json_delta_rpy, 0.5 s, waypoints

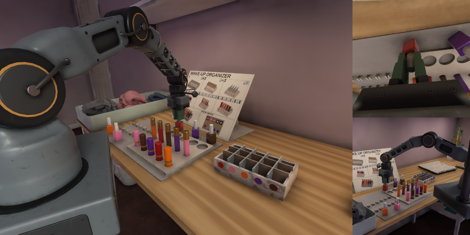R 498 397 80, 0 0 -100, 37 -93 0, 15. Base. Camera 196 -352 358, 34 88 -33, 93 -38 -5

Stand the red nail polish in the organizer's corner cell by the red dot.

{"arm": {"position": {"x": 4.1, "y": -15.1, "z": 64.3}, "rotation": {"roll": 0.1, "pitch": -0.1, "yaw": -1.6}, "grip": 0.00}}
